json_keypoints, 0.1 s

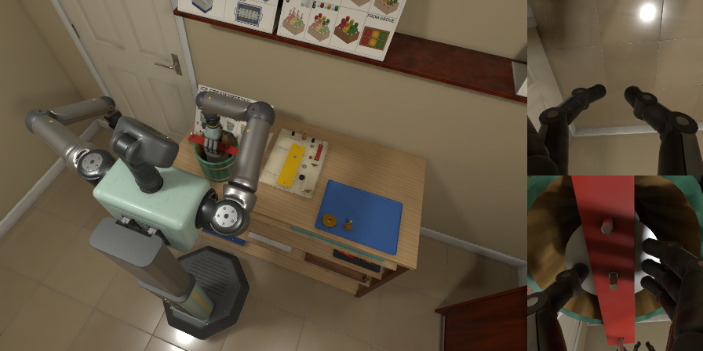R 504 57 205, -2 0 -100, -100 0 2, 56, tips 0 -38 145, 23 36 147, 0 36 146, -23 36 147. L 420 545 52, 1 1 -100, -99 15 -1, 19, tips 0 19 145, 23 -102 129, 0 -17 147, -23 -103 129. Base. Camera -236 -436 1327, 50 17 -85, 36 -93 3
{"right": {"points": [505.6, 56.6, 324.5, 541.7, 57.0, 204.0, 465.7, 56.8, 205.2], "thumb": [0.0, -38.0, 145.0], "index": [23.0, 35.7, 146.8], "middle": [0.0, 35.7, 146.4], "ring": [-23.0, 35.9, 146.5]}, "left": {"points": [418.9, 544.1, 171.8, 400.6, 548.1, 51.7, 439.0, 542.2, 51.9], "thumb": [0.0, 19.1, 144.9], "index": [23.0, -102.4, 129.3], "middle": [0.0, -17.4, 147.0], "ring": [-23.0, -102.6, 129.0]}, "base": [0.0, 0.0, 0.000]}

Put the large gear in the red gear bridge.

{"right": {"points": [506.9, 46.2, 346.6, 542.8, 43.8, 226.0, 467.0, 49.2, 227.3], "thumb": [0.0, -38.7, 145.0], "index": [23.0, 36.9, 146.8], "middle": [0.0, 36.9, 146.4], "ring": [-23.0, 37.1, 146.6]}, "left": {"points": [418.8, 544.1, 171.8, 400.4, 548.2, 51.7, 439.0, 542.2, 51.9], "thumb": [0.0, 18.7, 144.8], "index": [23.0, -102.4, 129.8], "middle": [0.0, -17.5, 147.0], "ring": [-23.0, -103.3, 128.2]}, "base": [0.0, 0.1, 0.000]}
